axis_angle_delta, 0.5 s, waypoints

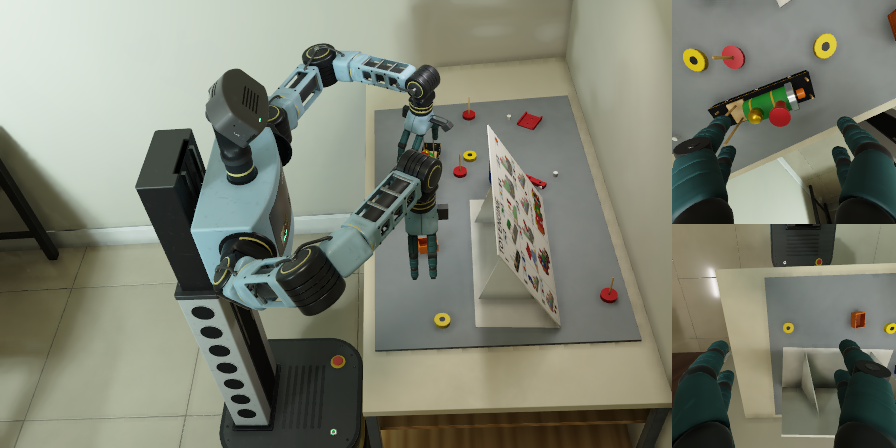R 433 -130 1075, 0 0 -100, 0 100 0, 112, tips 19 -66 131, 19 66 131, -19 66 131, -19 -66 131. L 426 355 931, -9 6 -99, -51 -86 0, 110, tips 19 63 131, 19 -63 131, -19 -63 131, -19 64 131. Base. Camera 450 -1116 2213, -13 68 -72, 99 6 -13

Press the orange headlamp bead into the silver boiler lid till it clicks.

left position: -0.1 1.3 -4.2; rotation: -0.11 -0.26 0.96 21.5; thumb: 0.0 -0.1 0.0; index: 0.0 0.0 0.0; middle: 0.0 0.0 0.0; ring: 0.0 0.0 0.0
base: 0.0 0.0 0.0
